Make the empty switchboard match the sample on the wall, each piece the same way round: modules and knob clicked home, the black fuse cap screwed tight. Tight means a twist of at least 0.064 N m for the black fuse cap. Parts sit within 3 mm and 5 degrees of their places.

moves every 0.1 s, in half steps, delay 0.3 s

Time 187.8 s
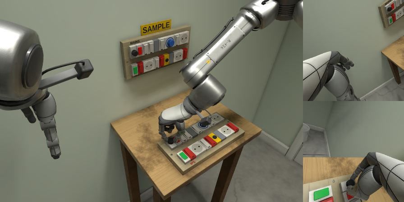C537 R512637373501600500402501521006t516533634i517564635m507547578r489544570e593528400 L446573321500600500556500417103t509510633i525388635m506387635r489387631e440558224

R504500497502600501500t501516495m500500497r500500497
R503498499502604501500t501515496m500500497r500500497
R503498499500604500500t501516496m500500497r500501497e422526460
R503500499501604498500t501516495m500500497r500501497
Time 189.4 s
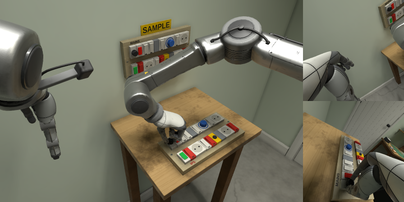C537 R513637372500600500600500507006t516534634i517564635m507548568r488546560e561554388 L446573321500600500556500417103t509510633i525388635m506387635r489387631e440557224

Rt501516495
Rt501512497i502489497
R504498502t500504499i500496499
R504496502500494500500t500499500i500500499
R504496502500468500500i500500499
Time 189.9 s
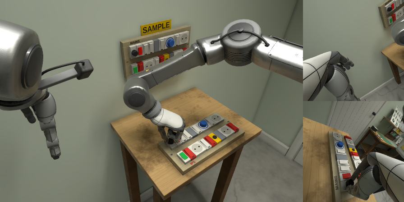C537 R513637372500600500599500489006t516534634i517564635m507548568r488546560e563556389 L446573321500600500556500417103t509510633i525388635m506387635r489387631e440558224

R502498501500436500500i500501500
R503496499500414500500t500500499
R503496499500402500500t500497500i500503500
R503496499502398501500t499495500i499506500m500499503r500499503
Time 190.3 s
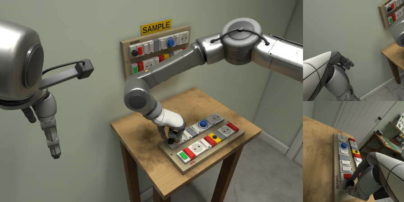C537 R513637373500600500599500514009t515532634i517566635m507548568r488546560e561553388 L446573321500600500556500417103t509510633i525388635m506387635r489387631e440558224

R502496501502396501500m500499505r500499506
R502496501500396500500t500499500m500497506
R503496499500396500500i500501500m499500507r501499506
R501496498499396502500m499500505r501499505
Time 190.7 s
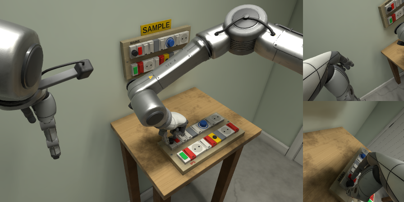C537 R513636373500600500569500572015t515528634i516570635m507548569r488545562e561546386 L446573321500600500556500417103t509510633i525388635m506387635r489387631e440558224

R501496498499398502500m499501504r500499504e545458522
R500496500502398501500
R503498499502396501500m500500503r500499501
R503498499499396502500
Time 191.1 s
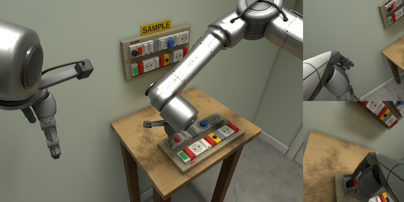C537 R513636373500600500488500599015t515528634i516573636m507546577r489544570e571534390 L446573321500600500556500417103t509510633i525388635m506387635r489387631e440558224

R503498499497398501500m500501502r500500501e577484539
R503498499497398501500
R501498498497404501500e548474512
R502498501496440503500
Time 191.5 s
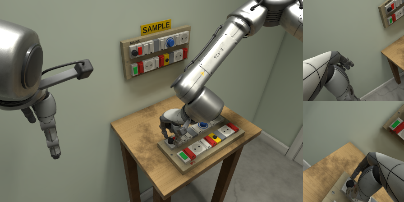C537 R513636373501600501427500568015t515528634i516573636m507546580r489543571e581530395 L446573321500600500556500417103t509510633i525388635m506387635r489387631e440558224

R502496501
hold
hold
R502500501t500501500i500498500
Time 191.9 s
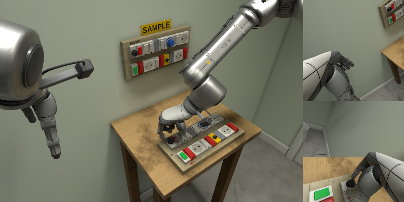C537 R513636373501600501402500519016t515528634i516573636m507547580r489544572e591525398 L446573321500600500556500417103t509510633i525388635m506387635r489387631e440558224

R502502501t501505500i500495500
Ri500495500
Ri500494500
Rt500499500i501494500
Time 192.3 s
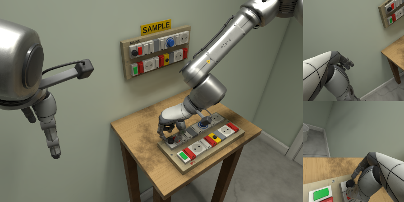C537 R512636373500600500402500520013t515530634i516571636m507547580r489544572e592525399 L446573321500600500556500417103t509510633i525388635m506387635r489387631e440558224

Ri501494500
R501500498t500501500i500498500
R503500499500504500500t501507498i501493497m500500499r500500499
R504500500500532500500t501512497i502489496m500500496r500500497
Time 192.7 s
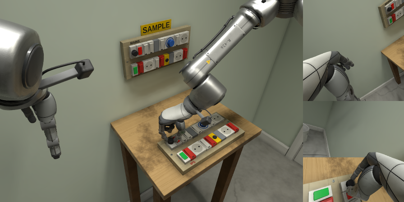C537 R512636373500600500402500520009t515531634i517565636m507547581r489544572e592525399 L446573321500600500556500417103t509510633i525388635m506387635r489387631e440558224

R504500500500564500500t501512497
R503500499502586501500t501512497i502489496m500500497r500500497e450524487
R504500497502598501500t501513497i502487496m500500497r500500497
R504500497503602499500t501515496i501486495m500500497r500500497
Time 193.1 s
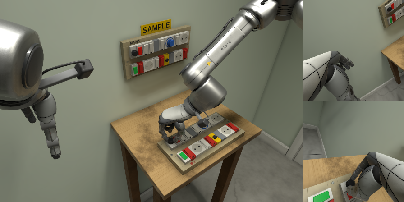C537 R512637373500600499407501536007t516533634i518564635m507547578r489544570e591527400 L446573321500600500556500417103t509510633i525388635m506387635r489387631e440558224

R503500499501604498500t501515496m500500497r500500497
R503500499501604498500t501515496i502486495m500500497r500501497e426530460
R504500497501602498500t501515496m500500497r500501497
R504500497503602499500t501516495m500500497r500501497
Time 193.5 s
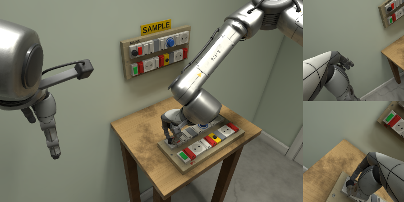C537 R513637373500600499454500589006t516533634i517563635m507548574r489544566e580532396 L446573321500600500556500417103t509510633i525388635m506387635r489387631e440558224

R503500499501604498500t501515495m500500497
R503500499501604498500t501515496m500500497r500501498
R503500499500604500500t501515496m500501497
R501500498500604500500t501516496r500502499
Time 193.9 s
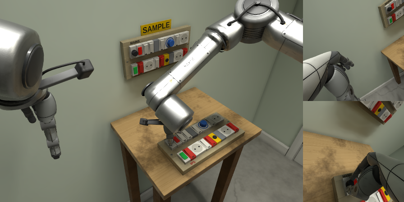C537 R513637373499600500529500596006t516533634i518563635m507548571r489545562e567539389 L446573321500600500556500417103t509510633i525388635m506387635r489387631e440558224

R501500498500596500500t501516495e488542498
R503500499500560500500t501515495
Rt501515496
R502500501t501515496
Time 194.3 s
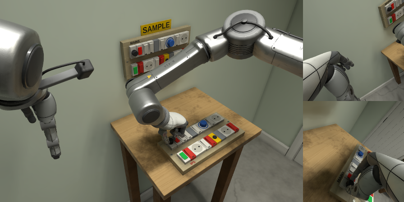C537 R513637373500600500588500548007t516533634i518563635m507549567r489547560e562550387 L446573321500600500556500417103t509510633i525388635m506387635r489387631e440558224

Rt501515496
Rt501510497i501491497
R502498501t500503499i500497499
R502498501500496500500t500499500i500501500
R502498501500468500500e496480491
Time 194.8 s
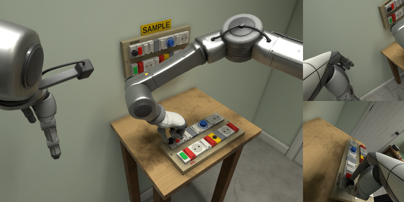C537 R513637373500600500595500532007t516533634i518563635m507549567r489547560e561552387 L447573321500600500556500417103t509510633i525388635m506387635r489387631e440557224

R502496501500438500500
R503496499500416500500t500499500i500500499
R503496499499402502500t500497500i500502500
R502496501501398503500t499495500i499508500m500499503r500498503
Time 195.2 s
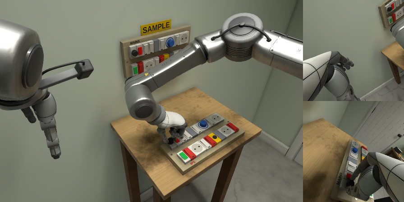C537 R513637373500600500591500541009t515531634i517565636m507549567r489547560e561550387 L446573321500600500556500417103t509510633i525388635m506387635r489387631e440557224

R500496500502398501500t499497500m500499505r500497507
R500496500500400500500t500499500m500499508r500497507
R503496499500400500500t500501500m500500505r500499506
R503496499499398502500m500501504r500500504e556466528
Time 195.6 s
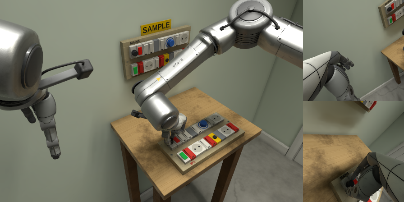C537 R513636373500600500543500590014t515529634i517568635m507549568r489547561e564540387 L446573321500600500556500417103t509510633i525388635m506387635r489387631e440557224

R503498499499398502500t500501500i500499500m500500502r500500503
R503498499499398502500m500500502
R503498499499398502500m500500502
R502498501499400502500m500500502e565482526
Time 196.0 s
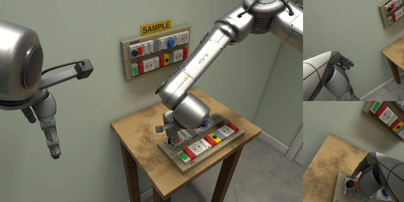C537 R513636373501600500458500591017t515528634i517574635m507548576r489544570e577531394 L446573321500600500556500417103t509510633i525388635m506387635r489387631e440558224

R503498499499406502500m500500502
R502496501496442503500m500500502
R502496501496480503500
R501498503
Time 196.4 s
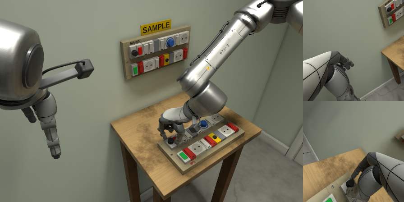C537 R513636373501600501407500536016t515528634i517573636m507547578r489544571e590526399 L447573321500600500556500417103t509510633i525388635m506387635r489387631e440558224

hold
hold
hold
R503500499t501504500i500496500
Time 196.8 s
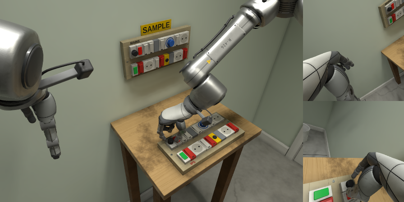C537 R512636373500600500402500518016t515528634i517573636m507547580r489544571e592525399 L446573321500600500556500417103t509510633i525388635m506387635r489387631e440558224

R503502499t501505500i500495500
Rt501505500i500495500
Rt501504500i500495500
Rt500499500i500495500
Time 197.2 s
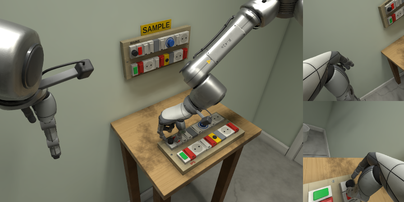C537 R512636373500600500402500519013t515530634i517571636m507547580r489544571e592525399 L446573321500600500556500417103t509510633i525388635m506387635r489387631e440558224

Ri501494500
Rt500504499i500497499
R504500497500506500500t501511498i501492497m500499499r500500499
R504500497500532500500t501516496i502487495m500500496r500500497
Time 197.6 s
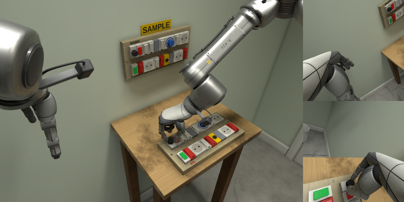C537 R512636373500600500402500519008t515532635i517565636m507548580r489544571e592526399 L447573321500600500556500417103t509510633i525388635m506387635r489387631e440558224

R503500499500562500500t502517495i503484494e475526500
R503500499500586500500t502517495m500500497r500500497
R503500499500598500500t501516495m500500497r500500497
R503500499503602499500t501516495m500500497r500500497e421522465
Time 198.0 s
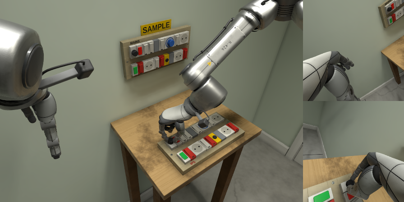C537 R512637373500600499409500542006t516534634i517564635m507548576r489544568e590529400 L447573321500600500556500417103t509510633i525388635m506387635r489387631e440558224

R503500499503604499500t501517495m500500497r500501497
R503500499503604499500t501517495m500500497r500501497
R503500499501604498500t501517495m500500497r500501497
R503500499501604498500t501517495m500500497r500501497
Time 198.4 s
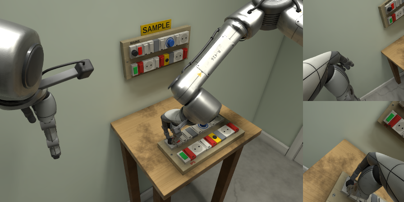C537 R513636373500600499454501589006t516534634i518564635m507548573r489544565e580532396 L446573321500600500556500417103t509510633i525388635m506387635r489387631e440558224

R503500499501604498500t501517495i502485495m500500497
R503500499500602500500t502517495m500501498r500501499e461542479
R503500499500602500500t501517495m500501498r500501499
R503500499500604500500t501517495
